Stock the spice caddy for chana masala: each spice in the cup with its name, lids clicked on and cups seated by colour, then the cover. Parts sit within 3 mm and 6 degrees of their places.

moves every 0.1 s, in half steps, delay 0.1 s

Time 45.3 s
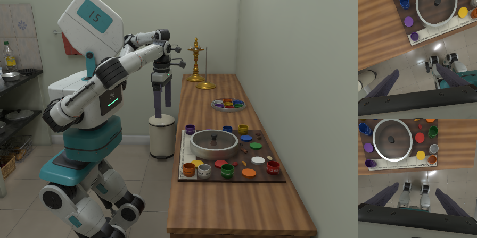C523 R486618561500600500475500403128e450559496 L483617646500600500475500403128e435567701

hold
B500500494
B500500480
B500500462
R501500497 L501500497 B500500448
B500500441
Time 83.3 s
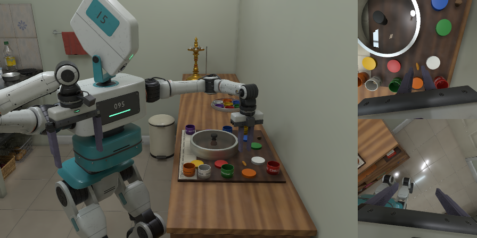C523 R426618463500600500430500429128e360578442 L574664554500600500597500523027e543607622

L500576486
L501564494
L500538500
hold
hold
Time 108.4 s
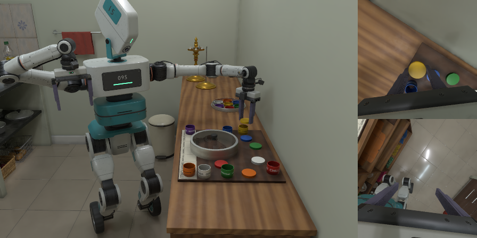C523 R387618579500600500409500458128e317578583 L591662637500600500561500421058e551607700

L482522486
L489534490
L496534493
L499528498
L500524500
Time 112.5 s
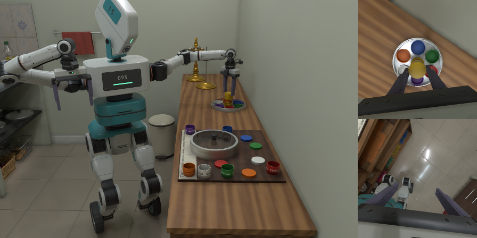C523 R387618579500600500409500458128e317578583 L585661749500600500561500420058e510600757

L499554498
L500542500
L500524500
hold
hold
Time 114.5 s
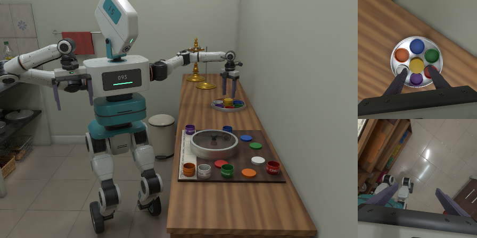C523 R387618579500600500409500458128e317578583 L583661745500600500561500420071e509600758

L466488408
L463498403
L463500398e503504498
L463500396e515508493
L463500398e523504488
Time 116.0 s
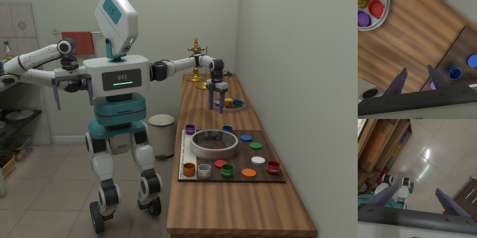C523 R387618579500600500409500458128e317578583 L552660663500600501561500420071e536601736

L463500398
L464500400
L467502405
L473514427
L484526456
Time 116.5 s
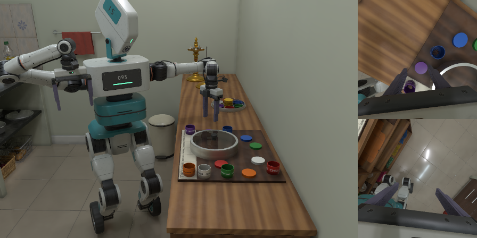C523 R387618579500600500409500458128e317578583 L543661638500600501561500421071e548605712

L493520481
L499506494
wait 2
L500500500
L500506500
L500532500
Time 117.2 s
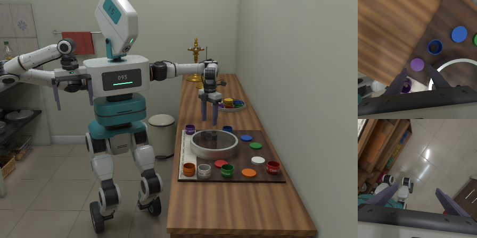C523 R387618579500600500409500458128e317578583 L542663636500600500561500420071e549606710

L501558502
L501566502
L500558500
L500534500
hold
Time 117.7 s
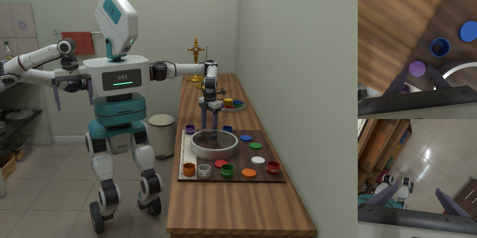C523 R387618579500600500409500458128e317578583 L542678636500600500561500420071e549607710

L500500500
L499500498498500501481
hold
hold
hold
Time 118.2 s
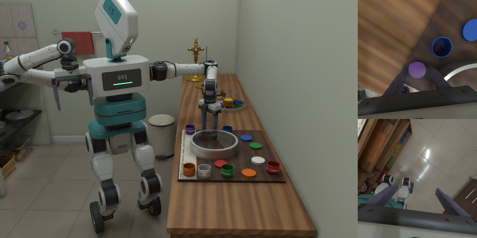C523 R387618579500600500409500458128e317578583 L542678636500600499561500420071e549607711

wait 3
L500500500500500500492
hold
hold
L498486501
L494470501500504500500
L485452502502506499500
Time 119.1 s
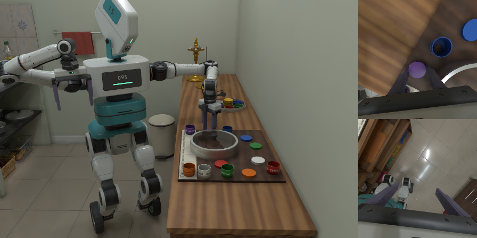C523 R387618579500600500409500458128e317578583 L542676636500600499560500420057e549607711

L470444505502508499500
L441448508500510500500
L418458511501512502500
L416474510501512502500
L430488508501510502500
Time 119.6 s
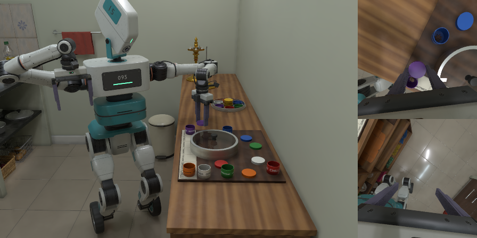C523 R387618579500600500409500458128e317578583 L528663638501600499553499415057e549606709

L458498505
L487500501
hold
L500500500500500500500
L497500499500500500490
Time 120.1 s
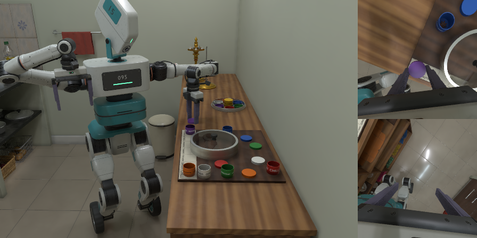C523 R387618579500600500409500458128e317578583 L520662639500600500550500413057e550606707

L489504493
L483508487e506500480
L483522487e506502482
L487534491e503504489
L492536495
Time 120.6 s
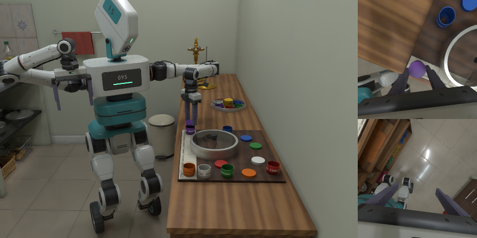C523 R387618579500600500409500458128e317578583 L517666637500600500550500413057e551607703

L497528499
L500524500
L501526502
L501526502
hold
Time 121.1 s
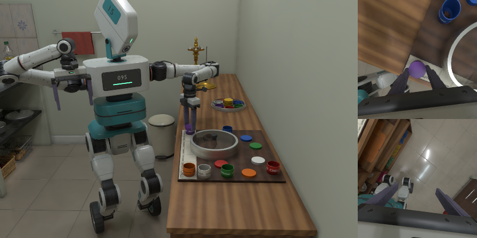C523 R387618579500600500409500458128e317578583 L516670636500600499550499413057e551607703

hold
hold
L503498508
L509470518
L523446545
L536440572
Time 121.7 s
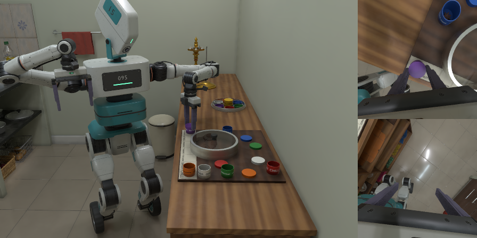C523 R387618579500600500409500458128e317578583 L518666639500600500550500413057e549606709

L544458590
L547478598
L548492600
L551498600e417494606
L551500600
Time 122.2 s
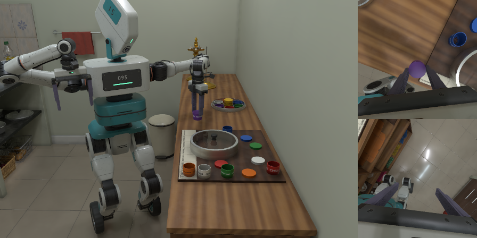C523 R387618579500600500409500458128e317578583 L529658661499600499550500413057e536601736

L551500600
L549500601
L549500601
L551500600e430506539
L551500600e437510532
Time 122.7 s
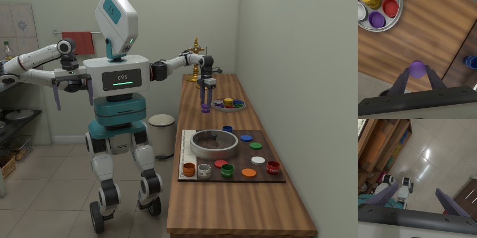C523 R387618579500600500409500458128e317578583 L544658691499600499550500413057e508601759

L551500600e448506523
L551500600e458502517
L551500600e468504513
L551500600
L551500600
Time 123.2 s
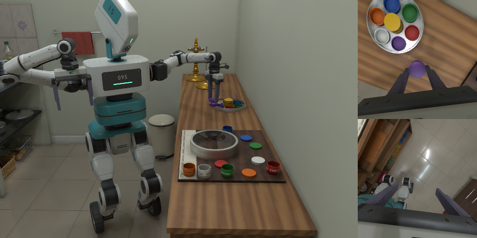C523 R387618579500600500409500458128e317577583 L558658719499600499550500413057e498603763

L549500597
L542500582e502500499
L535500563e508506497
L521498534e508504497
Le500496500
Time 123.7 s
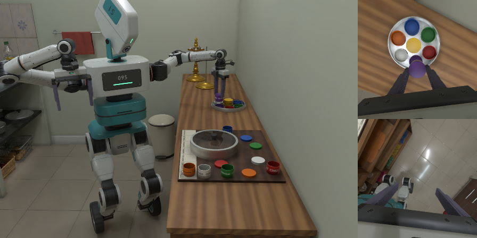C523 R387618579500600500409500458128e317578583 L569658740499600499550500413057e498603763

hold
hold
L500500500
hold
hold
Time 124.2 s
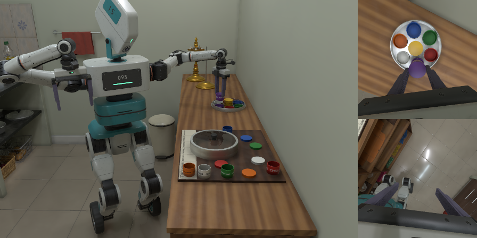C523 R387618579500600500409500458128e317578583 L569658741500600500550500413057e498602763

L498512497
L494528494
L495546496
L496556498
L499548498
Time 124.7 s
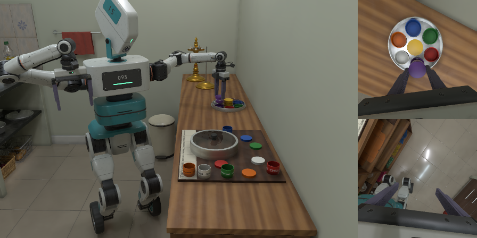C523 R387618579500600500409500458128e317578583 L568666740500600500550500413057e497604763

L500532500e494518501
L500516500
hold
hold
L500500500500500500514
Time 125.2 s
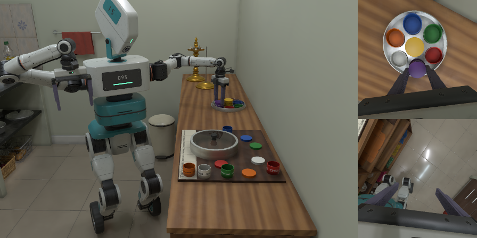C523 R387618579500600500409500458128e317578583 L568672740500600500550500413057e497607763

hold
hold
hold
hold
hold
L500486500
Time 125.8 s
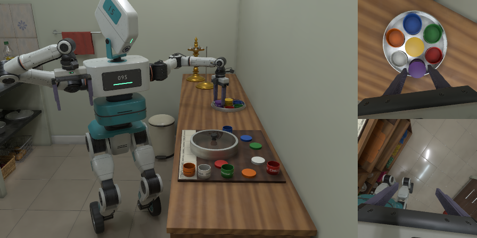C523 R387618579500600500409500458128e317578583 L568672740500600500550500413071e497607763

L500470500
L502452499
L502442492
L507458458e524488492
L513480419e543496485
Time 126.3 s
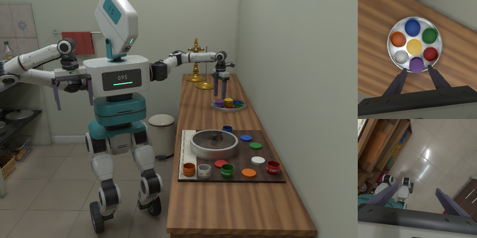C523 R387618579500600500409500458128e317578583 L568660736500600500550500413071e499603762

L519494394e557502478
L518500390
L520500389
L520500389
L519500387e572500453
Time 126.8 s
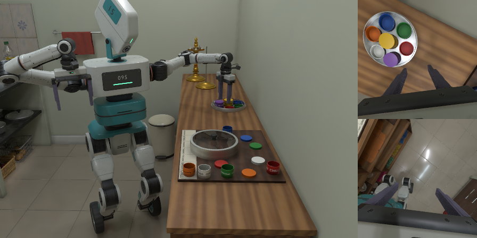C523 R387618579500600500409500458128e317578583 L574659707500600500550501413071e516601754

L517500388e570506449
L518500390e568506443
L520500389e569504433
L520502389
L520500389
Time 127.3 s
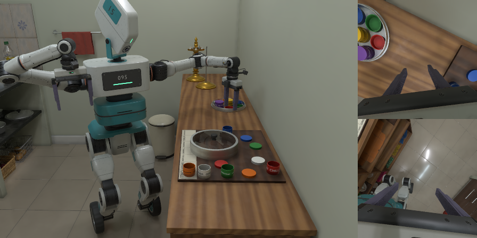C523 R387618579500600500409500458128e317578583 L578660676499600500550501413071e536602736

L518500390
L518500390
L520500389
L520500389
L517500388
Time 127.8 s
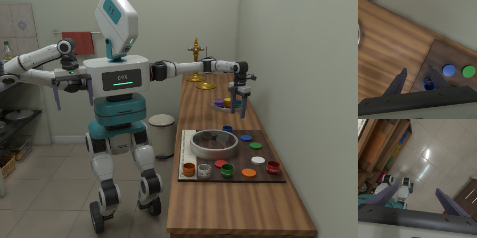C523 R387618579500600500409500458128e317578583 L583660646499600500550501413071e549605711

L518500390
L520500389e516498393
L519502394
L514512421
L510524451
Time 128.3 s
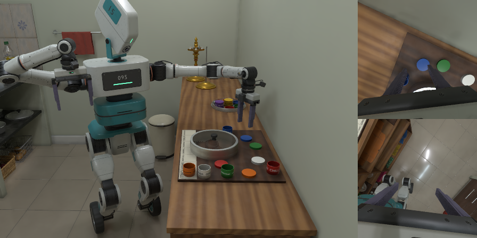C523 R387618579500600500409500458128e317578583 L587660619499600500550501413071e552605686

L506520480
hold
hold
hold
L503532501
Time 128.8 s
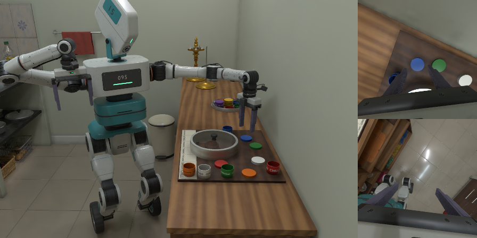C523 R387618579500600500409500458128e317578583 L588663615500600500550500413071e552606680

L503562501
L501570502
L500558500
L500532500499500498500
L500510500
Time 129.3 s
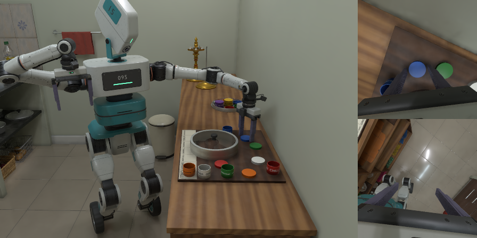C523 R387618579500600500409500458128e317578583 L588678615500600500550500413071e551611681

hold
L500500500500500500481
hold
hold
hold
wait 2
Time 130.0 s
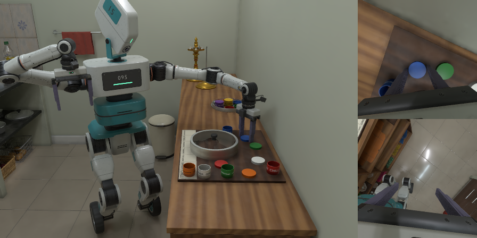C523 R387618579500600500409500458128e317578583 L588678615500600500550500413058e551611681

hold
L500500500500500500491
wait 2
L496476505
L490452511
L474438526
L455440542
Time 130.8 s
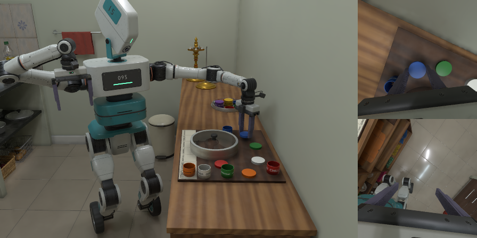C523 R387618579500600500409500458128e317578583 L586669618501600500550499413057e552608686

L441454556
L435472562
L441488556
L454496543
L474500523
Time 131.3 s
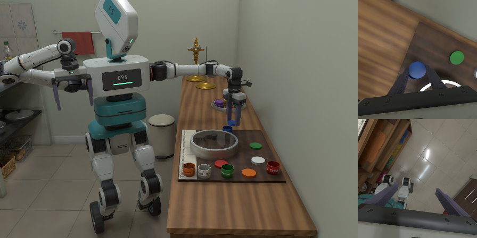C523 R387618579500600500409500458128e317578583 L572662631501600499550499413057e551606702

L491502508
hold
hold
L490504492
L480508487
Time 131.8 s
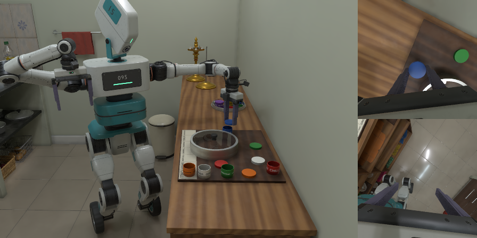C523 R387618579500600500409500458128e317578583 L569663633500600500550500413057e550606705

L481522488
L489534493
L495534496
L499528498
L500524500
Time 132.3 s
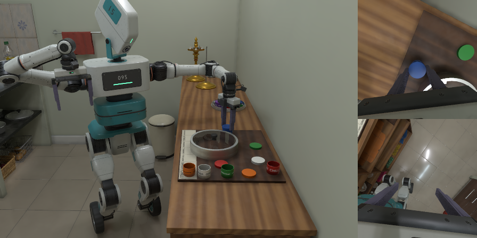C523 R387618579500600500409500458128e317578583 L566670631500600500550500413057e550607704

L498526501
L500526500
hold
hold
hold
L499512503
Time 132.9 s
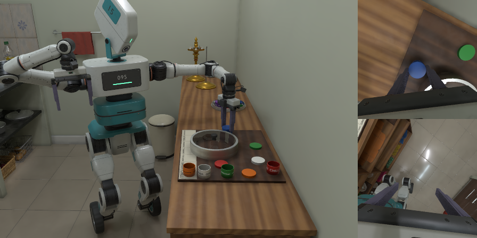C523 R387618579500600500409500458128e317578583 L566670631501600500550499413057e550607704

L500496504
L502472515
L507448531
L515440554
L523450578501500502500
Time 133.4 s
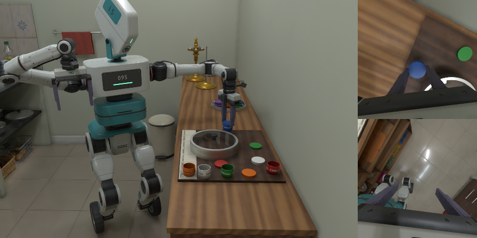C523 R387618579500600500409500458128e317578583 L568661638501600500550499413057e549605710

L527468596
L528482605
L528494610e464494579
L530498609e461498569
L530500609e459498563
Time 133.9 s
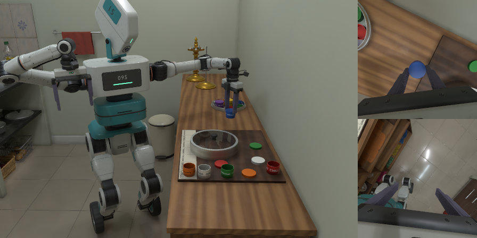C523 R387618579500600500409500458128e317578583 L576656666500600499550500413057e540603730

L531500610
L531500610
L530500609
L530500609
L530500609e465502534
